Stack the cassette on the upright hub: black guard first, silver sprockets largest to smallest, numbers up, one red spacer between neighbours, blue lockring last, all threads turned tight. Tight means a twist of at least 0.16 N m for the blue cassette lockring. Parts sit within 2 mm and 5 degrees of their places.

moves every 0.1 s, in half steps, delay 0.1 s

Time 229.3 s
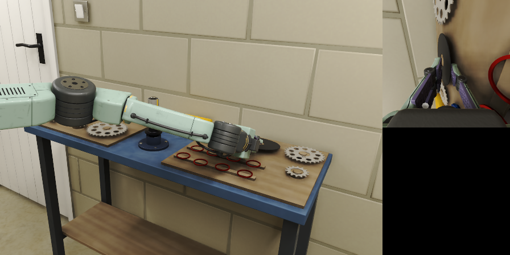C520 R551594478547540579480592466018e434550431

R502488502513502491500
R500486504508500495500
R502482502
R502480502
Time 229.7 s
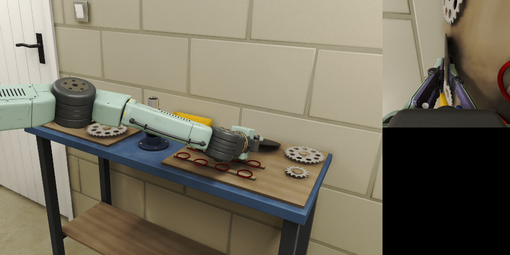C520 R551591479549530582484595474004e434551431

R500474502
R500468502504500498500
R500456498510500495500e496478504
R498448496513500493500e495474507
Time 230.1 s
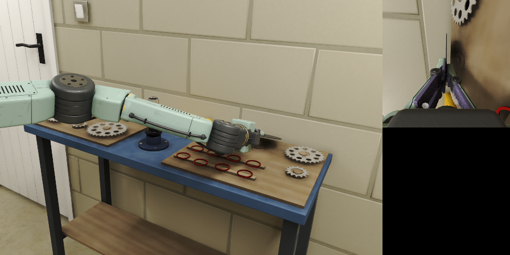C520 R552585479549528582485596476001e433549431

R490442497511498493500e491472511
R480446500509500493500e482470522
R450450501508500495500
R418462504508500495500
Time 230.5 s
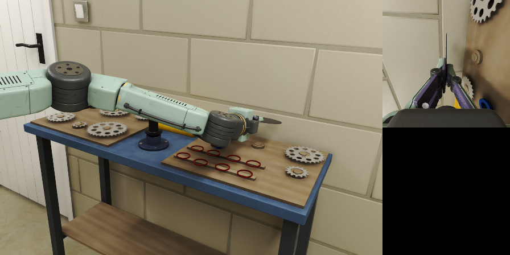C520 R548574478551519584490598484000e431542434

R400470504508500495500
R396478504508498495500e417466558
R400482504508498495500e424466546
R396482504510498495500e420468542
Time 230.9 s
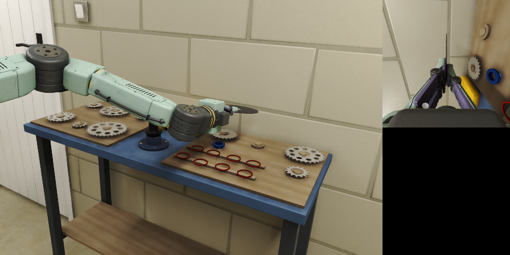C520 R527567479551513585494599489000e414535447

R396482504508498495500e421472536
R400480504508498495500e422472530
R398480504508498495500e420474526
R398482504508498495500e420476522
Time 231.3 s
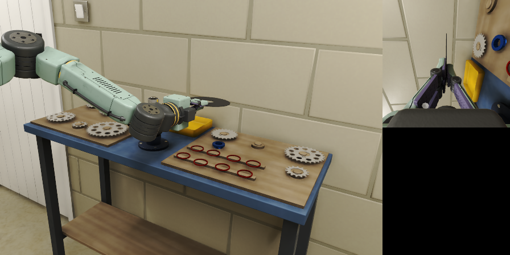C520 R505563479552506585497600495000e397528455

R396482504510500495500e419474516
R396484504508500495500e415474512
R398488504504498498500e414480508
R402494503e418476502
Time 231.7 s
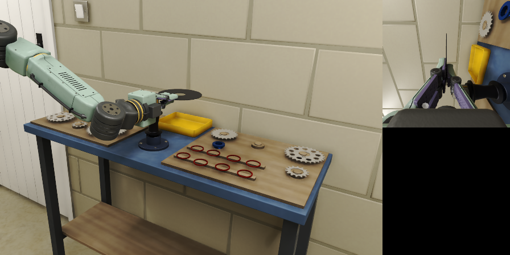C520 R483560479552500585500600500000e378522459

R414500502
R432504503
R462508502
R484512502
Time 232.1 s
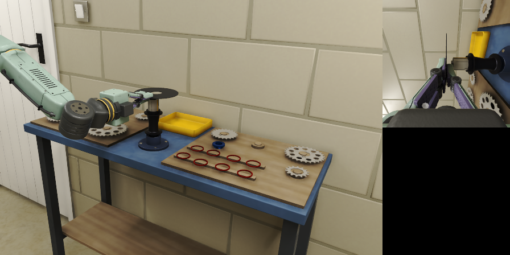C520 R466560479551499586500600501000e363518459

hold
hold
hold
R498502498
R498504498
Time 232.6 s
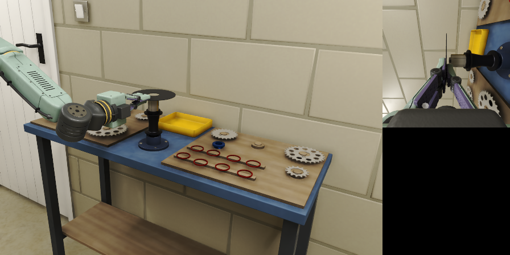C520 R466561479551499586500600501000e361519459

R498510498
R500516498
R500518500
R500514500
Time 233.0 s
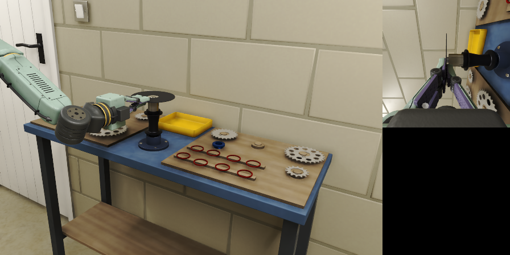C520 R465563479551499586500600501000e362521459

R500508500
hold
hold
hold
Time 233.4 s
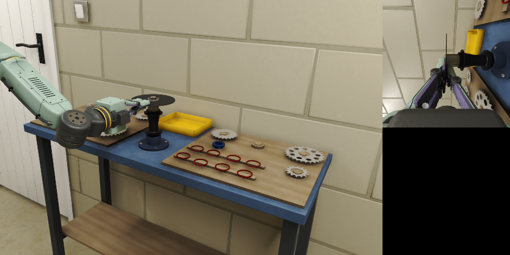C520 R465565479551499586500600501000e362522460

R500514500e506504501
R500530500e509514505
R500536500502500500500e515522505
R500534500502500500510
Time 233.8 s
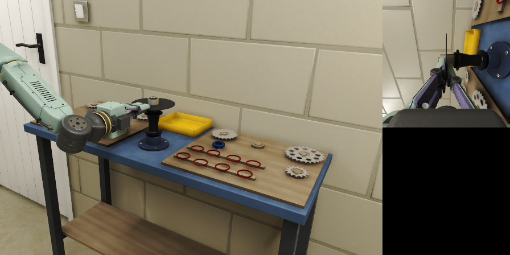C520 R465569479551499586500600501000e363524460

R500520500500500500506
R500508500
hold
R500500498
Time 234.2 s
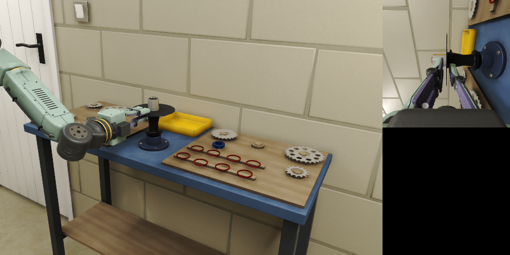C520 R465573479551499586500600501012e365527461

R495500490
R488500483
R486500479
R486500477
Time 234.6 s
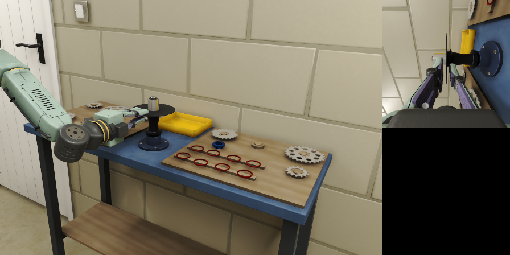C520 R464573476551499586500600501012e364527461

R486500477
R486496479500500500506
R486484481496500502500e492480497
R481474490490498505500e477464492
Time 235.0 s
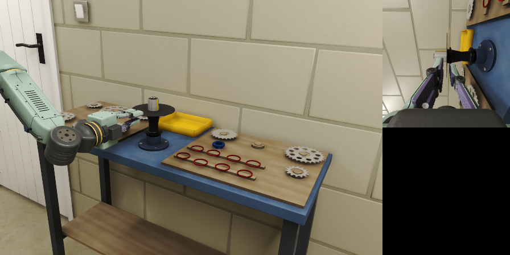C520 R461573472551500586500600500013e364528461

R459486510483498510500e439458488
R437506532473496515500e402464481
R426522545469496517500e377490478
R426532547469496517500e381496471
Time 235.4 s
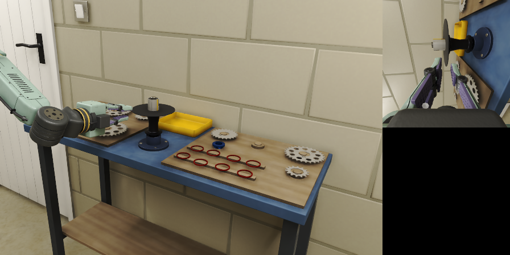C520 R451571475549516586492599486018e352520458

R424536550468496517500e386502465
R425534552468496517500e396502460
R428534549469496517500
R428536549469496517500e429482457
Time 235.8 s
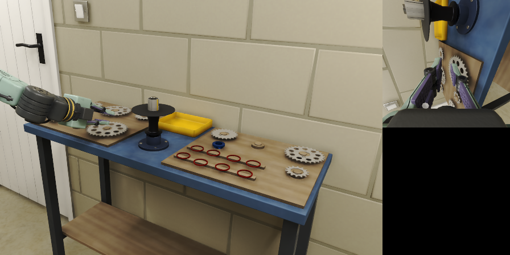C520 R435579485542542580481591463018e328520451

R436534544469496517500e446490465
R445532537469498515500e459502474
R468530525477498512500e477518492
R485528515487498507500e496522504
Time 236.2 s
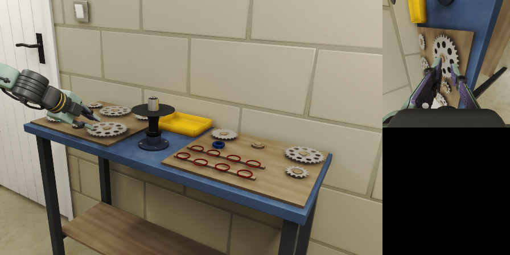C520 R422586494535563569472578443018e316518443

R497518506
hold
R500502500
hold
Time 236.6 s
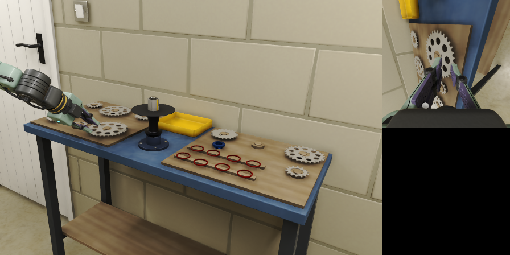C520 R421589496533566567471575440018e315521444

hold
hold
R502516500
R502532500498500500500
R502530502
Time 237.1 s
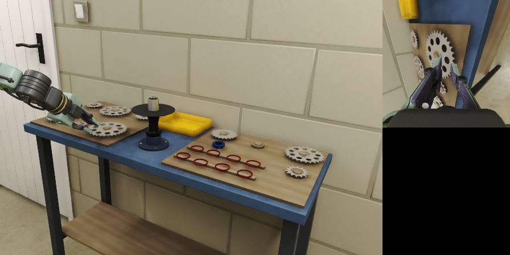C520 R421590496533566567471575440018e315522445

R503518506
R508506519
R513502527504500500500
R510500519516500494500
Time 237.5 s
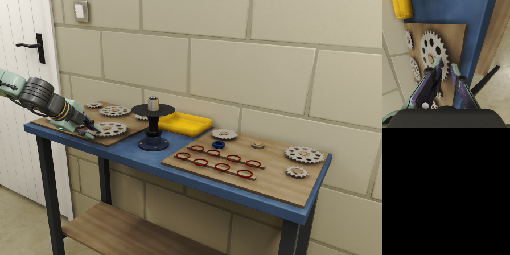C520 R422595498533567567471574440018e316526446

R503500506527500487500
R500500500534500483500
R502500502534500483500
R505500512525500488500e490554497
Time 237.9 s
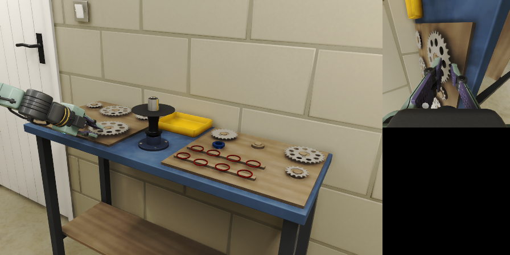C520 R423595500537552577477585453018e314536447

R510498519513500493500e504526504
R508494515513500493500
R505488508517500490482
R500486502515500492500
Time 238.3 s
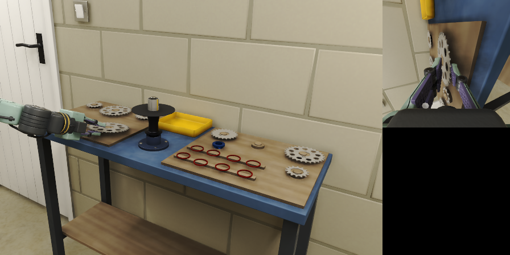C520 R425594503541538583483592466018e313545446

R502486502510500495500
R502484504
R500480504500500500500
R500474502500500500500
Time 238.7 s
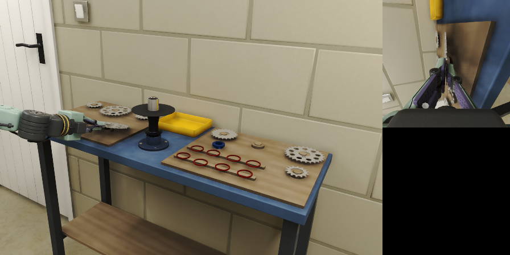C520 R425591503542530586487595473002e312549446

R500466500504500498500
R500456496510500495500e496488496
R497446494515502492500e489490491
R501440494515512490500
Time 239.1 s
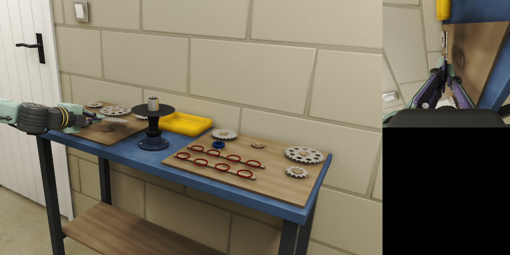C520 R425584503542527586488596476001e311546445

R511434493513522491500
R534426481513526491500
R559424466513526489500e506486503
R580436452513528489500e524500518
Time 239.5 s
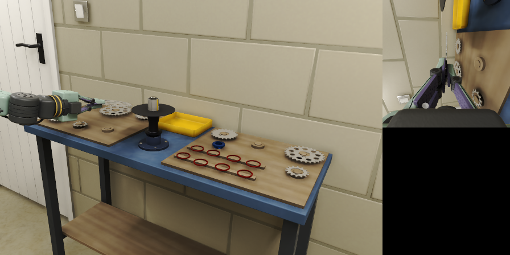C520 R428570501555516582492599486001e306542441

R589456447513528489500e533518527
R595474445515528489500
R595488445513528491500
R580500452509520493500
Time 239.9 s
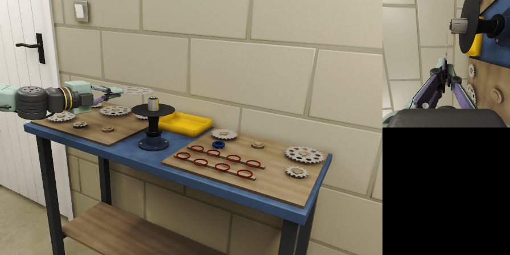C520 R447560491571504570498600497001e313545447

R559504464506510495500e547526526
R534508479
R515510490
R504508498
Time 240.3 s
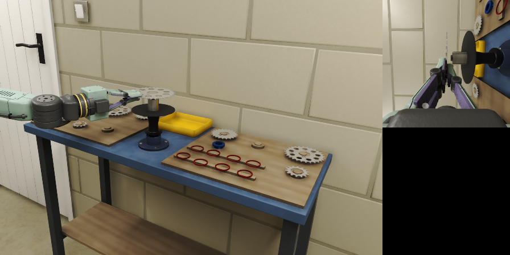C520 R460560483577498563501600501001e323551452

hold
hold
hold
R498500498500504498500
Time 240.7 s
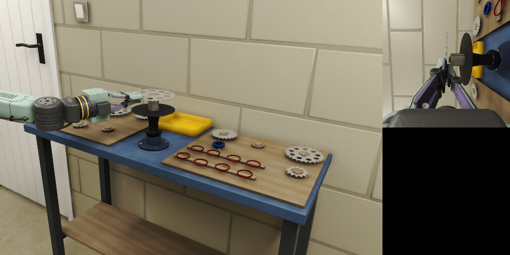C520 R461562482577498563501600501001e324552452

R496502496500506498500
R496508498
R498512500
R500516502
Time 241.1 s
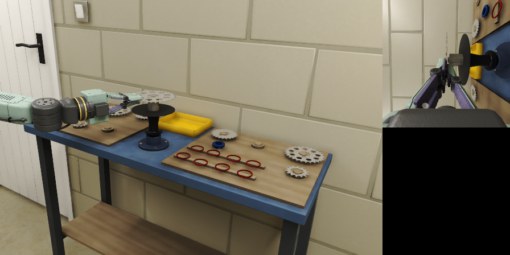C520 R460563482579498561502600501001e322553451

R500514500
R500508500
hold
R500500500
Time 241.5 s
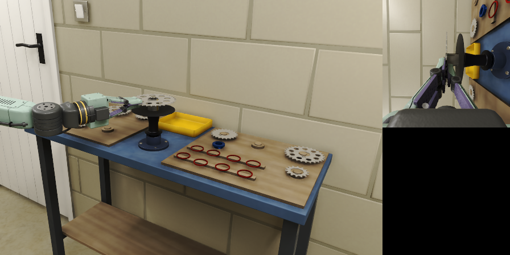C520 R460565482579498561502600501001e322556451

hold
R500502500
R500510500
R500520500500502500510
R500516500500502500506
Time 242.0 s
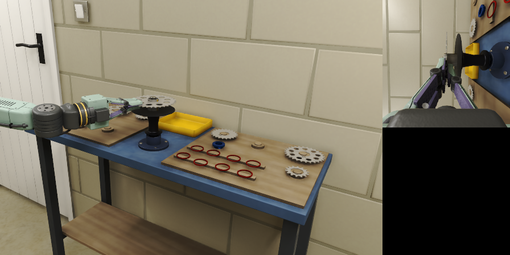C520 R460567482579498561502600501001e322556451

hold
hold
R498502498
R487502489
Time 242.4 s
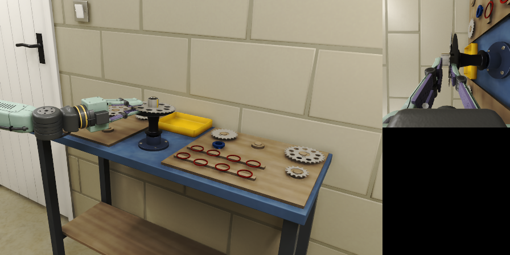C520 R460568482580498561502600501016e321558450

R474500480
R467500475
R470498477500498502536
R476488484496498504500e483466494
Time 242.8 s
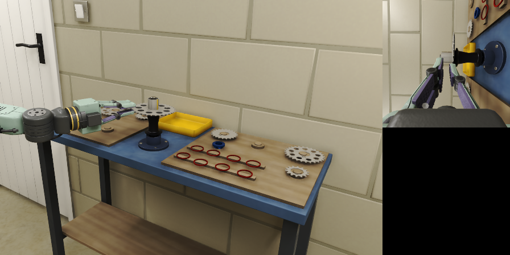C520 R455568478580498561502600501012e317559448

R489478489491498509500e497432506
R507472489481496516500e524396522
R527474487474494523500e551372529
R543482486472494525500e575372527
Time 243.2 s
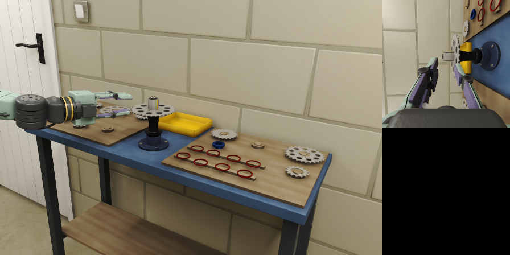C520 R454564475578511562493599491039e317545449

R553490487472492527500e587386524
R557492488472492527500e594396515
R557494486472492525500e588426512
R559498486472492525500e584468516
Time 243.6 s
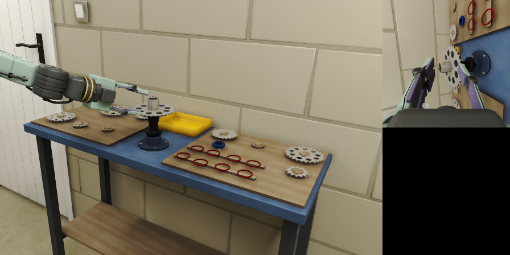C520 R465561473570538561476592470048e334521454

R557502488472494527500e582500520
R555508487470494527500e586494514
R553516487470494525500
R551524487472492525500
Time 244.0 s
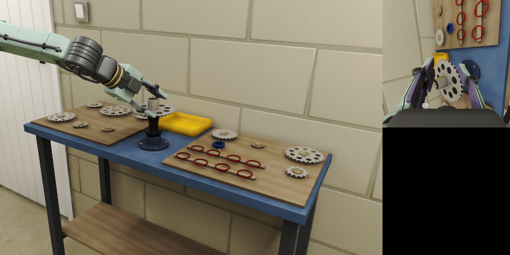C520 R478562470557562554462578451048e352516457

R545532490472492525500
R541540490472494525500
R535546491472494525500
R533550491472492525500
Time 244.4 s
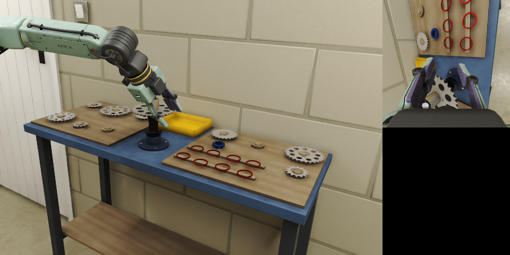C520 R487569468541581541452558434048e371516458

R531552491472492525500e578522492
R531550491474494525500
R529550491474494525500
R525548494472494525500
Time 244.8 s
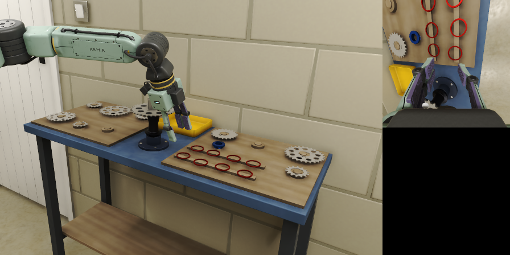C520 R494580466523594525447533422048e387521457

R520544494472492525500
R512534495474492525500
R504524496476494522500
R500512498485496513500
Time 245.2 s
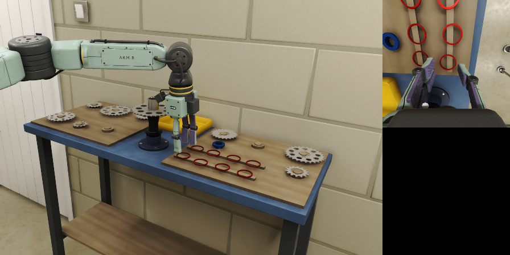C520 R498589465504600505448506415048e404529453

R500504500494498505500
hold
hold
R500514500
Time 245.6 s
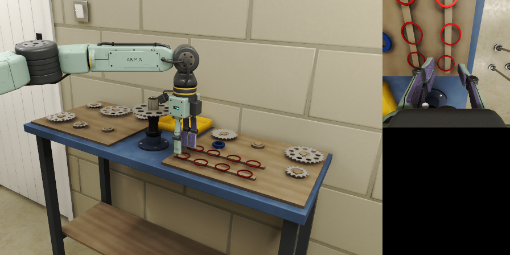C520 R498590465500600500449500414048e408532451

R500526500e502508502
R500526500e502506502
R502514500e502502500
R500506500
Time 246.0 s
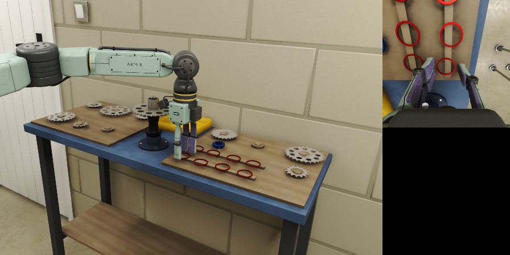C520 R498594465500600500449500414048e408533451

hold
hold
R500500500500500500488
hold
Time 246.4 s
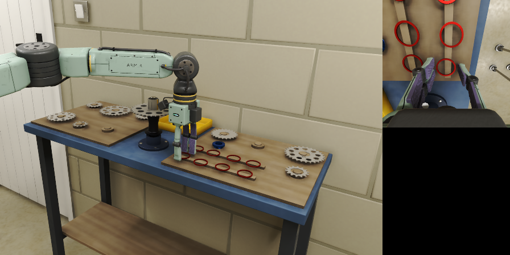C520 R498595465500600500449500414048e408533451

hold
hold
hold
hold
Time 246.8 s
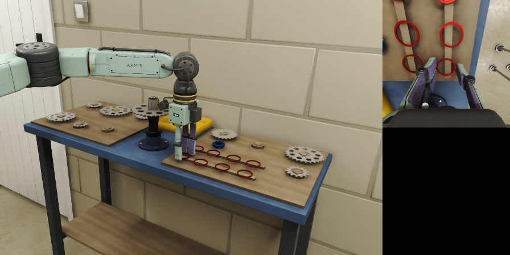C520 R498595465500600500449500414040e408533451

R500498500
R500486500
R500472502
R495454507
R487438513
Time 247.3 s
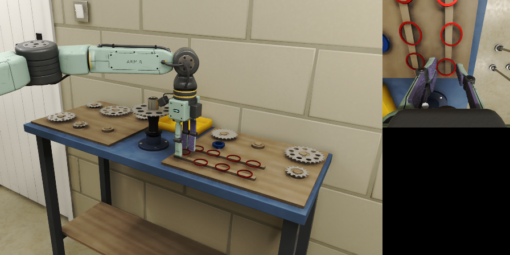C520 R498591465500600500449500414040e408532451

R478426524e488464501
R473416533e486458499
R468414539e484456498
R466414541e483458496
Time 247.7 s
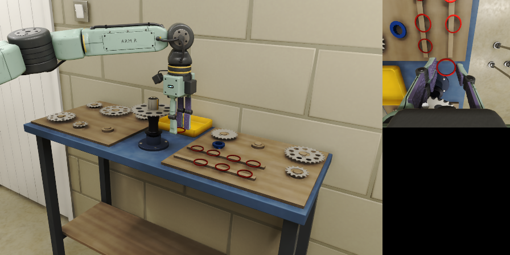C520 R493574470500600500449500414040e405525451

R460420546e482462498
R457432550
R448452561
R444474566
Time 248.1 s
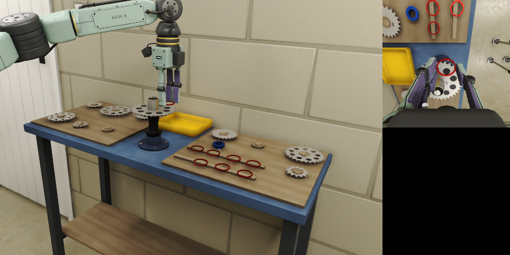C520 R484558481501600500449500414040e401517450

R449494559
R462504544e479498508
R476508526
R489510513
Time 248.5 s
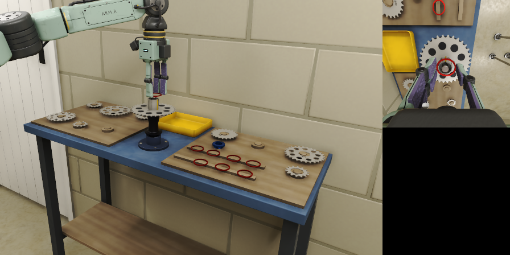C520 R474557492500600500449500414040e395516453

hold
R500504500
hold
hold
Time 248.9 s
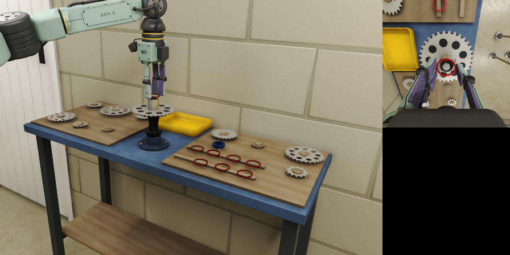C520 R473558493500600500449500414040e394517453

R500506500
R500512500
R500518500
R500522500
